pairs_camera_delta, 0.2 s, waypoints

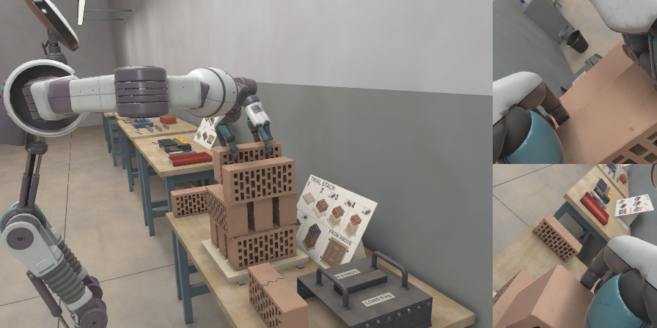R -60 -49 1447, 23 92 33, -40 -22 89, 44, tips 23 15 154, 22 102 155, 9 55 79. L 67 -68 1498, 23 92 32, -39 -21 89, 44, tips 22 -14 153, 22 -102 155, 9 -56 79. Base. Camera 752, -5 -97 -25

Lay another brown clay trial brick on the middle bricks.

R: position x=+1 y=+3 z=-11 rotation rx=-0.3 ry=+0.2 rz=+0.1 grip=-15 thumb thumb_x=+1 thumb_y=+37 thumb_z=-7 index index_x=+4 index_y=-36 index_z=-7 middle middle_x=+0 middle_y=-1 middle_z=+1 | L: position x=-2 y=+3 z=-9 rotation rx=-0.3 ry=+0.2 rz=-0.2 grip=-15 thumb thumb_x=+2 thumb_y=-37 thumb_z=-7 index index_x=+4 index_y=+37 index_z=-7 middle middle_x=+0 middle_y=+1 middle_z=+1 | base forward=+0 left=+0 turn_left=+0.0
